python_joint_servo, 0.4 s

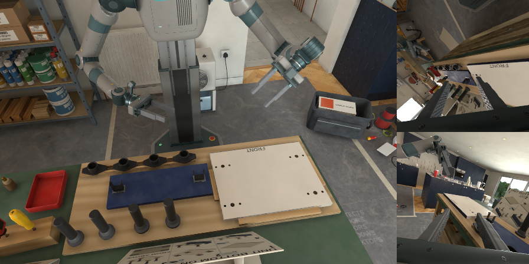R joints -24 35 -21 124 -74 22 -97, 379 -82 983, 55 83 -8, 83 -53 16, 68. L joints 3 40 16 121 92 -94 12, 460 299 1090, 23 -75 -63, 35 66 -66, 68. Torso joints 875. Base. Camera 1227 -32 1749, -68 7 -73, 13 99 -3
right.servo_j([-0.413, 0.613, -0.368, 2.159, -1.290, 0.389, -1.686])
right.gripper.move(0.068)
left.servo_j([0.044, 0.705, 0.277, 2.120, 1.608, -1.635, 0.218])
left.gripper.move(0.068)
torso.move(0.875)
base.move(0.000, 0.000, 0.000)

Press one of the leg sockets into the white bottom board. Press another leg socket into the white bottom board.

right.servo_j([-0.568, 0.532, -0.149, 2.131, -1.032, 0.416, -1.735])
left.servo_j([0.246, 0.668, -0.077, 2.149, 1.402, -1.704, -0.213])
base.move(0.000, 0.000, 0.001)
